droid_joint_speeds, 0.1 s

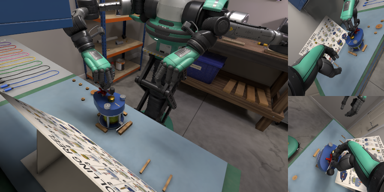R joints 84 33 -84 81 110 -63 -50, 514 -23 189, 0 2 -100, -2 100 2, 15, tips 15 34 124, 24 62 125, 7 65 126, -10 40 63, -21 39 57. L joints 91 80 -82 128 79 -57 21, 439 210 262, 2 -2 -100, -86 51 -3, 33, tips 15 -23 124, 23 -71 126, 6 -71 125, -10 -40 66, -21 -39 60. Torso joints 292. Base. Camera 857 358 525, -70 -38 -60, -56 82 12

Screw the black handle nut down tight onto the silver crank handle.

[0.25, 0.35, -0.41, 0.83, -1.33, 0.75, 2.60, 1.00, 0.000, 0.000, 0.000, 0.000, 0.000, 0.000, -0.004, -0.011, -0.006, 0.000, 0.000, 0.000, 0.000, 0.005, -0.009, 0.00, -0.02, 0.00, 0.00, -0.01, -0.01, 0.02, 0.65, 0.000, 0.000, 0.000, 0.000, 0.000, 0.000, 0.000, 0.000, 0.000, 0.000, 0.000, 0.000, 0.000, 0.000, 0.000, 0.000, 0.000, 0.000, 0.00]
